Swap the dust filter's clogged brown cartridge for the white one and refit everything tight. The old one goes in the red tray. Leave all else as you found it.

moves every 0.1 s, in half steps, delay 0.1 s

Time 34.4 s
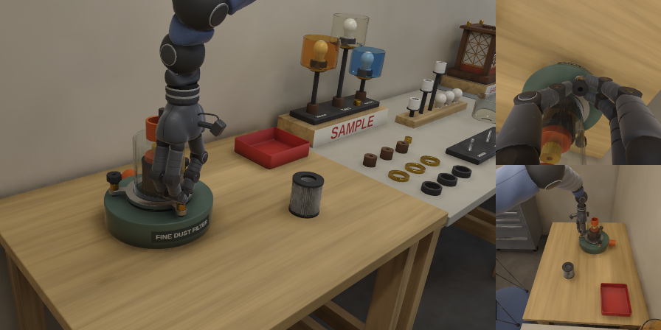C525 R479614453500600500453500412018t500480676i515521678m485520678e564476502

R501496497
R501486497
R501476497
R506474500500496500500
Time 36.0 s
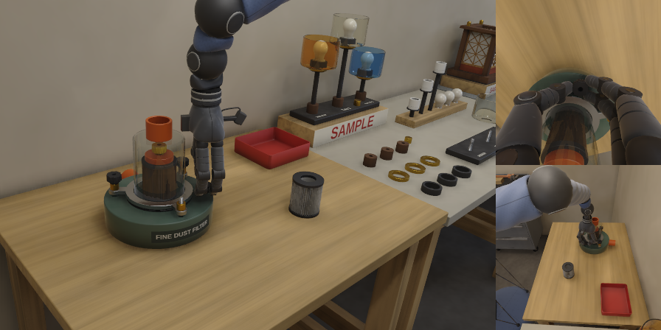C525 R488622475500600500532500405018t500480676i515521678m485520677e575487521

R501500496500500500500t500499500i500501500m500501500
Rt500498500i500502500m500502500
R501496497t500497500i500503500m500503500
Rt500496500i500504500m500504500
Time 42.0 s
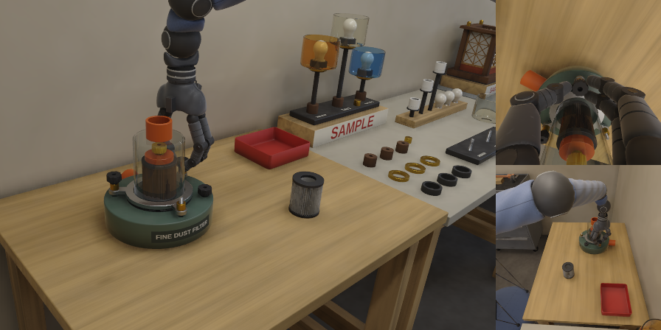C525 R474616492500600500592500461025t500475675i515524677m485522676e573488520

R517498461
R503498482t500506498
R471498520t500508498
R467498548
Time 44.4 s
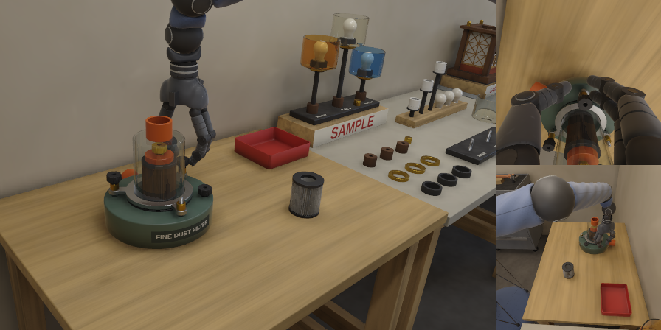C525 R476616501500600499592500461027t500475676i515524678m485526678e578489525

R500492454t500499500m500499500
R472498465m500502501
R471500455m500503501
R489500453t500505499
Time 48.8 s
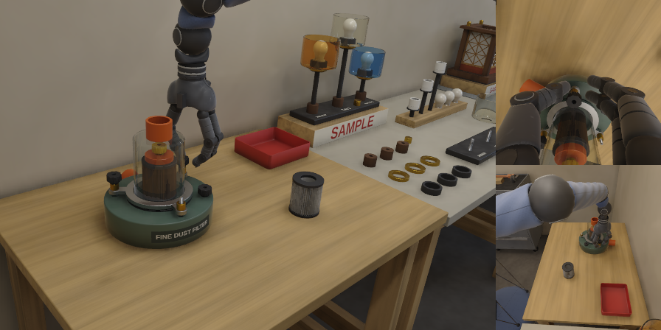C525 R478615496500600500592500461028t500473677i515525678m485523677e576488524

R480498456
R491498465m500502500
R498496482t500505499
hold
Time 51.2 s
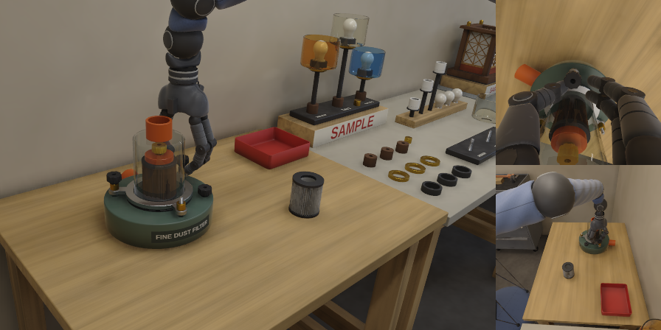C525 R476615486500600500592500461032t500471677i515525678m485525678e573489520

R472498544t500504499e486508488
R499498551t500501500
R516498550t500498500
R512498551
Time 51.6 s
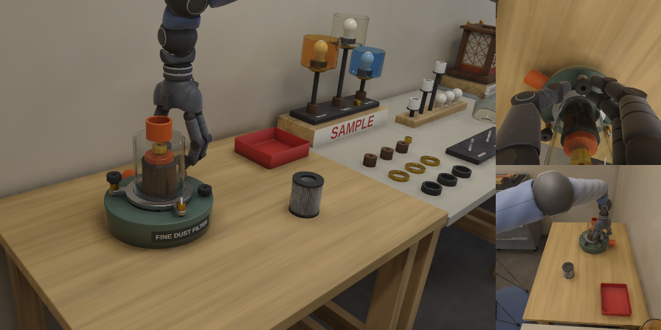C525 R473615495500600500592499461030t500475676i515526678m485530679e574489521

R515498529m500493498
R533498483m500491498
R530496457m500493498
R501494456m500499500
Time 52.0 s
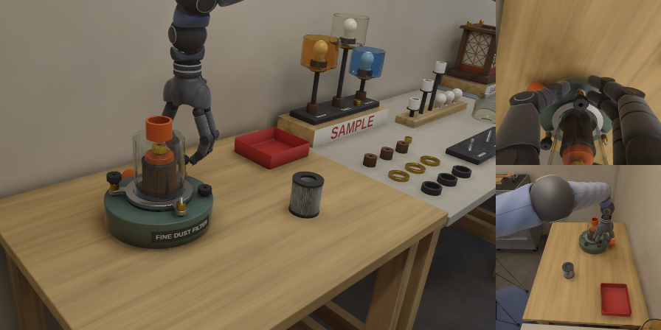C525 R478615498500600500592500461029t500473676i515525678m485525678e577488525

R480498462
R481500460m500502501
R496500459t500504499
R509496462m500501500e490500488
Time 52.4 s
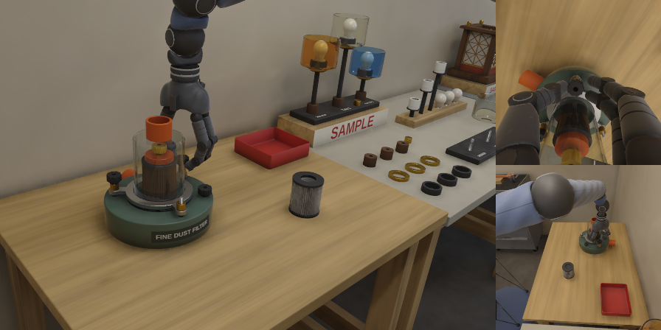C525 R475615490500600500592500461032t500471677i515525678m485524678e573489521

R501496483t500505499
R475496520
R472500544t500503500
R499500551t500500501
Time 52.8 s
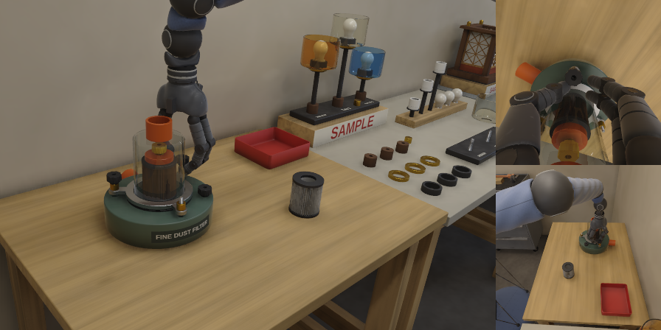C525 R472614490500600500592500461028t500475676i515526678m485525678e571489519

R516496552t500499500
R512494553t500498500
R516496531m500492499
R535498485m500489498e517494515
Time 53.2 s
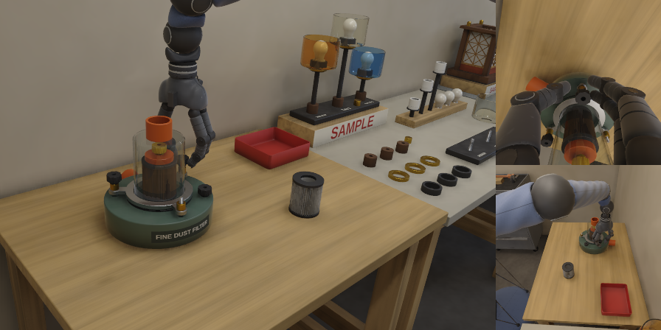C525 R474615500500600500592500461032t500474677i515525678m485532680e576489523

R530496457m500491498
R499494456m500498499
R479498460m500502500
R481500458
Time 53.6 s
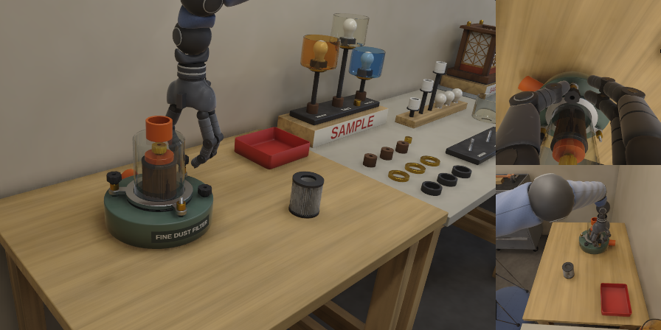C525 R477614494500600500592500460030t500471677i515525678m485522678e575488522

R495498458t500504499
R508496460t500505499
R501496483t500505499
R475496520t500505499
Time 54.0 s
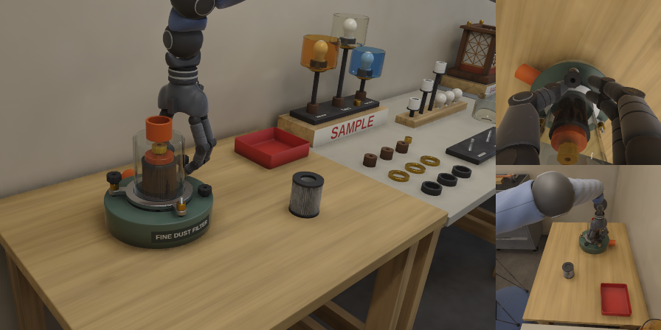C525 R476615486500600500592500461031t500472677i515525678m485525678e573488520

R472498536t500504499
R496498526t500501500
R514496512t500498500
Ri500495499
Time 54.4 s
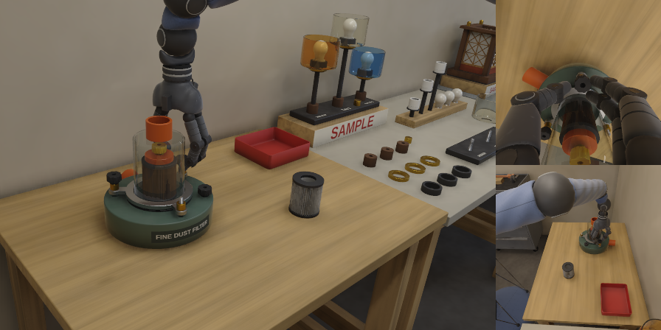C525 R473615492500600500592500461028t500476676i515527679m485525678e573489520

Ri500498499
hold
Rt500504500i500495500m500496500
Ri500496500
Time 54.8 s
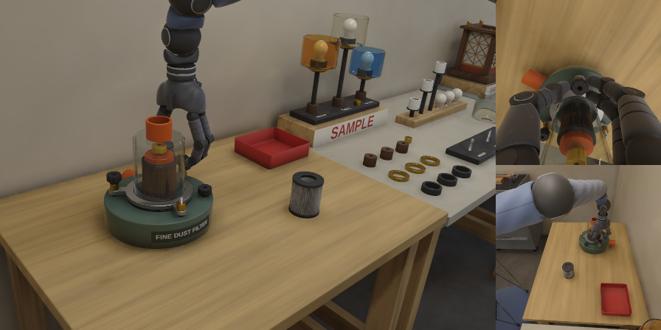C525 R473615492500600500592500461028t500474676i515524678m485525678e573489520

R502496499t500504500i500501500m500495500
Rt500499500i500499500m500501500
Rt500505499i500495499m500497499
Rt500509497i500491498m500494498
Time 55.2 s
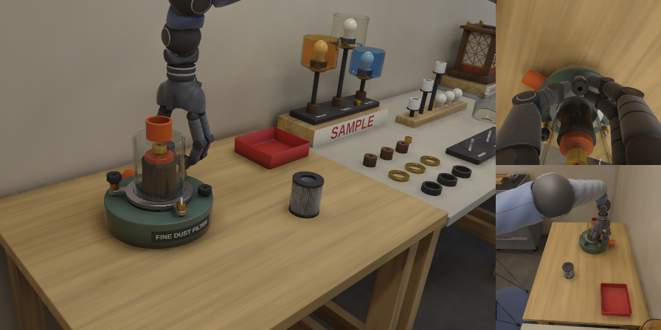C525 R473614492500600500592500461023t500477676i515523678m485521678e573489520

R501496497500492500500t500506498i500494498m500496499
R501494496500476500500e494490489
R501492496500464500500t500506498i500494498m500496499
R501492496500460500500t500508497i500492497m500495498
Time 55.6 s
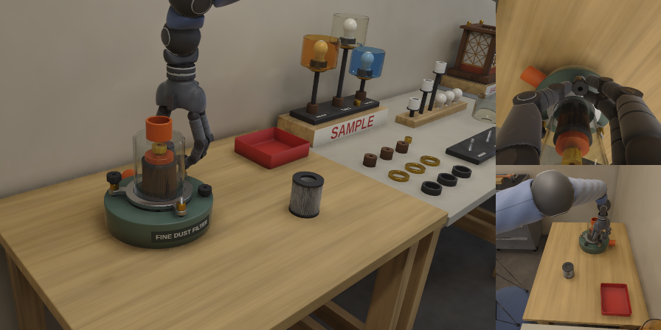C525 R473614492500600500597500476020t500478676i515522678m485520677e573487519

R501494497500462500500t500509497i500491497m500494498e497504497
R501494497501462502500t500510496i500489497m500494498e497516505
R501496497500470500500t500511496i500489497m500493498
R501498497500486500500
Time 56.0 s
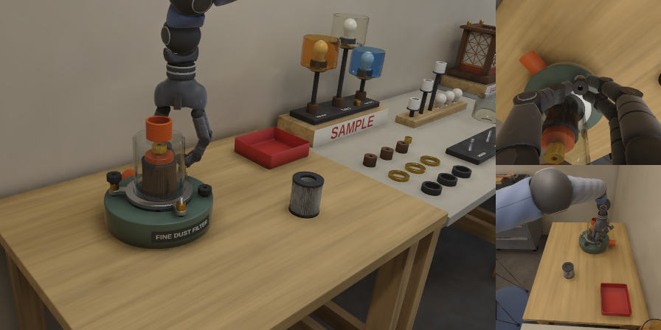C525 R473614492500600500600500502018t500479676i515522678m485518677e573487519

Rt500509497i500491497m500495498
Rt500507497m500496498
Rt500506498i500492497m500497499
R501492497
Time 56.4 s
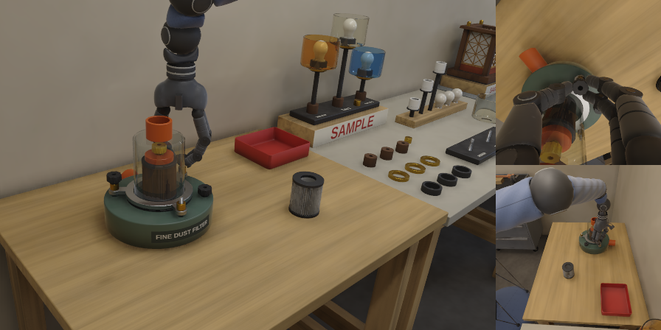C525 R473614492500600500600500503018t500479676i515522678m485519677e573487519

R501482497
R500474500500496500500
R496472501500492500500
R482478508500478500500
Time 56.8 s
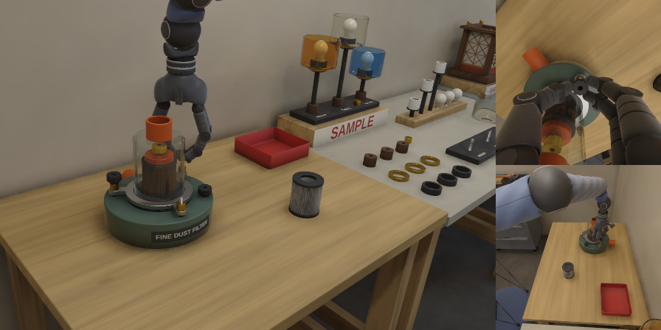C525 R473610493500600500600500506019t500479676i515522678m485519677e573484519

R461484516500456500500e473512473
R445504513500442500500t500507497e457532463
R441532498500438500500t500509497i500490497m500495498e445546452
R451552490501448502500t500510496i500489496m500494498e451560463
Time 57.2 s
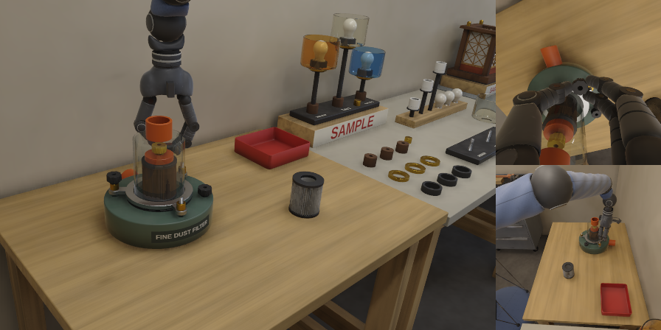C525 R462611495501600499590500544018t500479676i515522678m485519677e566488511

R471558488501468502500t500511496m500493498e464562480
R489550493501484502500e478548490
R499530496t500509497i500491497m500496499e488530495
R501514497t500504498i500495498m500498499e493520498
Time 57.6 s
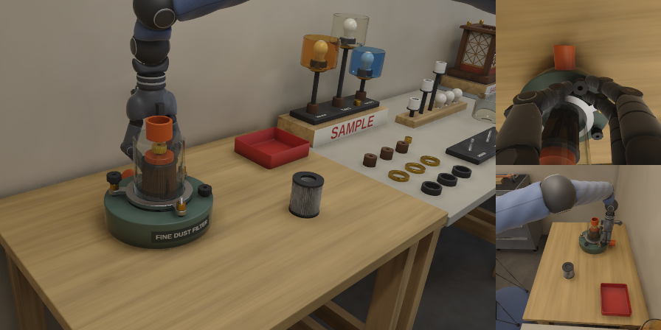C525 R458622494501600500582500558018t500479676i515521678m485518677e561497509

Rt500501500i500499500m500500499e495512497
Rt500499500i500501500m500501500
Rt500497500i500503500m500503500
Rt500496500i500504500m500504500
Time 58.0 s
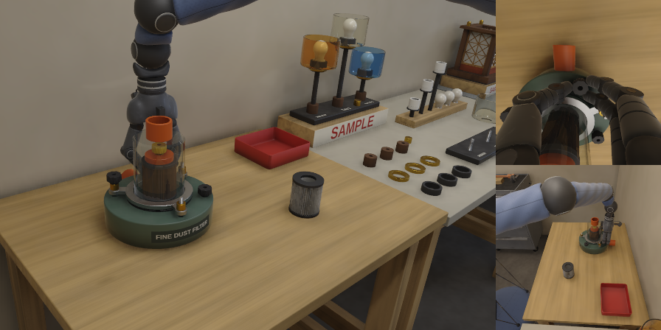C525 R458623494500600500582500558022t500477676i515523678m485520677e561497509

hold
Rt500498500m500504500
Rt500498500m500503501
Rt500498501m500503501
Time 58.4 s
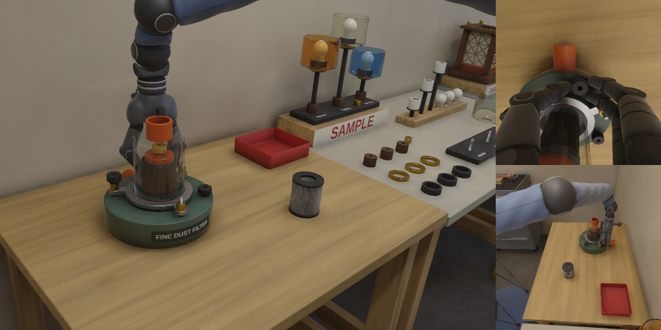C525 R458623494500600500582500558029t500474676i515526678m485525677e561497509

Rt500498501
hold
Rt500499500m500501500
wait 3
R503496497
hold
hold
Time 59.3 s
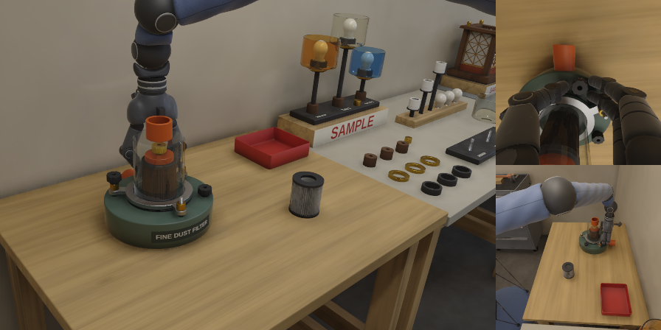C525 R458623494500600500582500558032t500472677i515526678m485526678e561497509

hold
R499472498
R499448496502498499500
R487442492500492500500
R471454482500482500500
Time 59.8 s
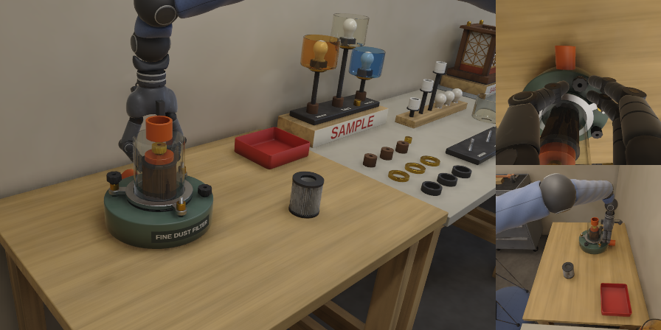C525 R457616494500600500581500559032t500472677i515526678m485526678e562493507

R449452464500466500500
R434448443500452500500
R440460416502442499500e446510402
R458480400501438502500
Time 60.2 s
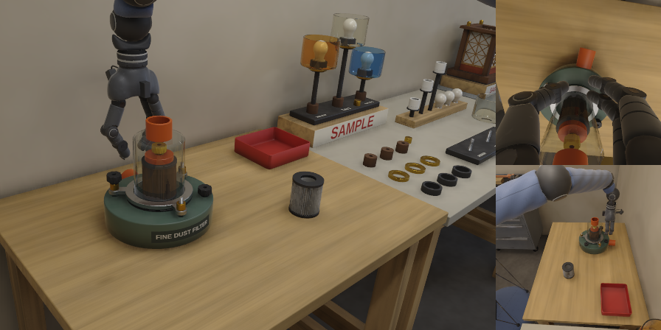C525 R446606485500600500561500579032t500472677i515526678m485527678e552490490

R481496414501450502500
R498496440500466500500
R502498468500482500500
hold
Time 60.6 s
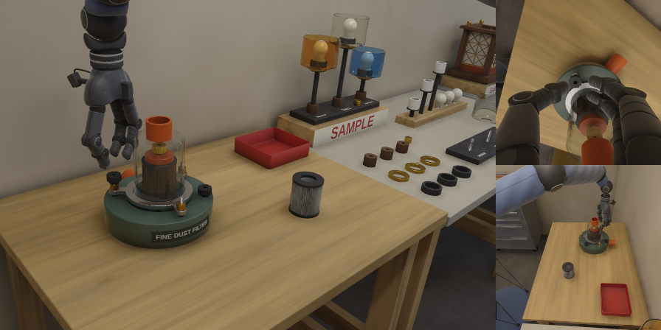C525 R442605468500600500531500595032t500472677i515526678m485527678e549488482

hold
hold
R505522496
R507544496
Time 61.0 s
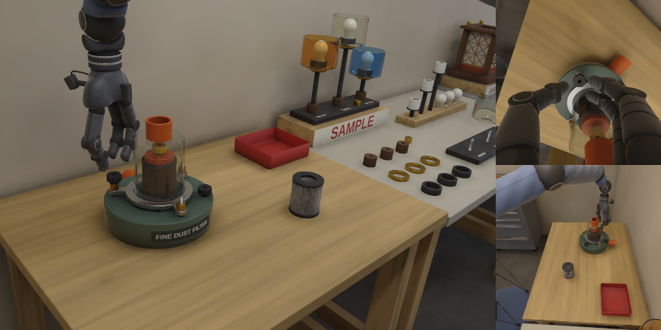C525 R442605468500600500531500595032t500472677i515526678m485527678e549489482

R505550496e487552506
R502538499t500504500i500496500m500497500e490554509
R501520497t500507500i500494500m500494500
Rt500509497i500493498m500494498
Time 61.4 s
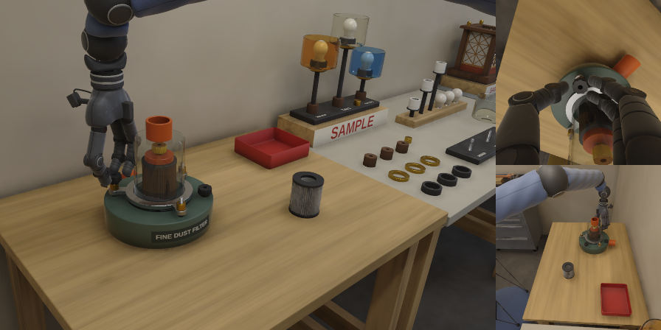C525 R442616468500600500531500595029t500473677i515525678m485525678e548497485

Rt500502500i500498500m500498500
Rt500499500m500496500
Rt500508498i500493498m500495499
Rt500523490i500482493m500484494
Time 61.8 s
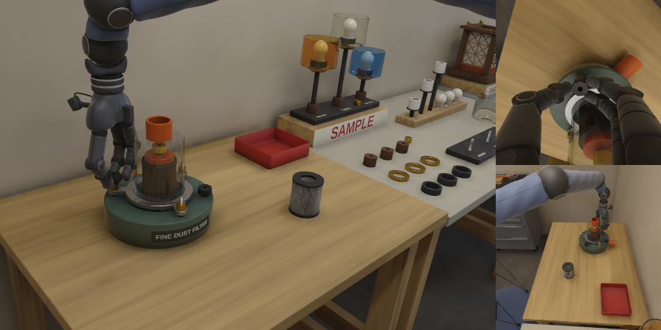C525 R442616468500600500531500595022t500477676i515522678m485521678e548497485

Rt500531485i500476490m500478491
R501496497500496500500t500524489i500481492m500483493
R502496499500476500500i500480492
R504496499500456500500
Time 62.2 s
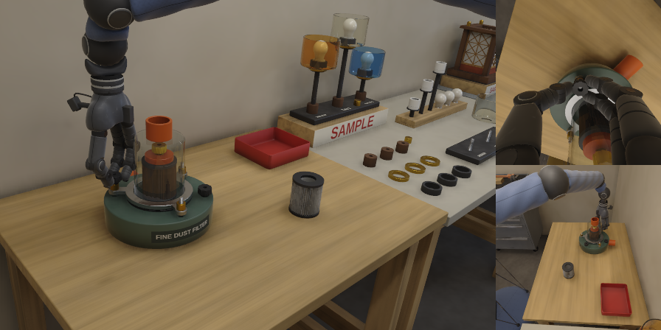C525 R442616468500600500527500596017t500480675i515521677m485518677e548496484

R504496499500446500500t500527487i500477491m500481492
R501496497500448500500t500525488i500478492m500482493
R501496497498466501500
Rt500528486i500476490m500479491
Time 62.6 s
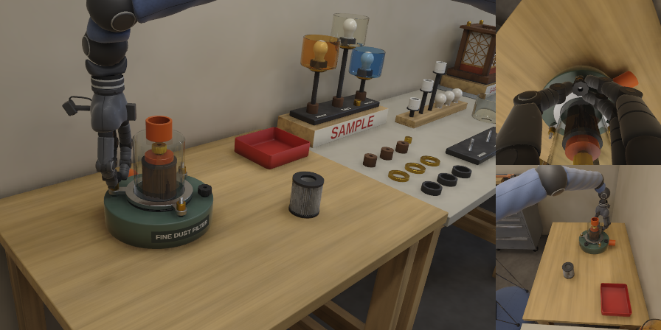C525 R443616468500600500491500600017t500480675i515521677m485518677e548493482

hold
Rt500523490i500480493m500484494
R501496497t500519492i500483494m500486495
Rt500507498i500494499m500495499
Rt500499500i500501500m500501500
Rt500498500i500502500m500502500
Rt500498499i500502499m500502499
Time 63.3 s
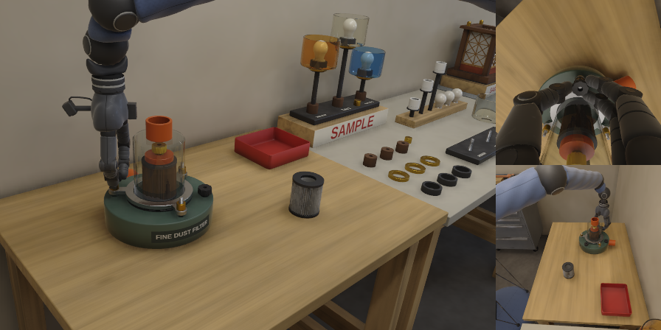C525 R443616468500600500489500599022t500478676i515523678m485521677e548492483

hold
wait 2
R504496501
R512496511
R522496523
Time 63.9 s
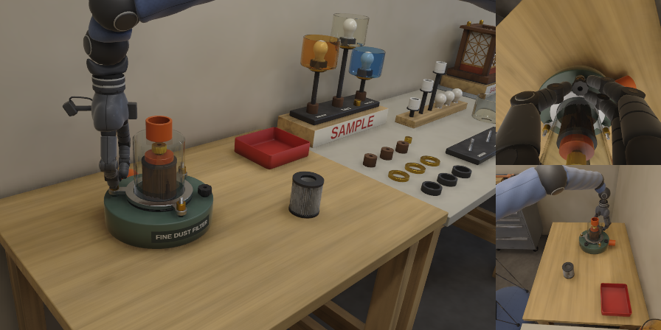C525 R443616469500600500489500599024t500476675i515524677m485522676e549492484

R525498528t500501500
R522498523t500504499
R506498486t500506499
R487498445502500499500
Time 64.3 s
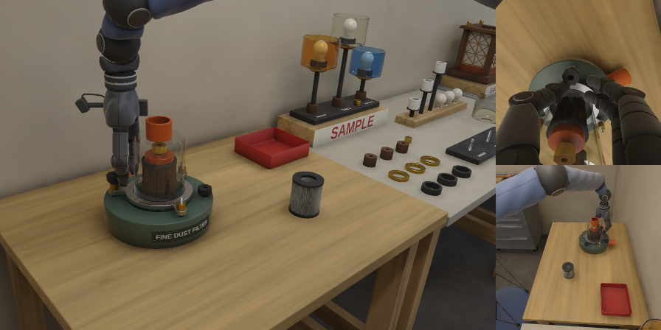C525 R447615471500600499488501599025t500475676i515524677m485522676e551490488

R463498449t500504499
R448498474t500499500i500497500m500501501
R448502481i500492499
R452500480i500497500m500493499
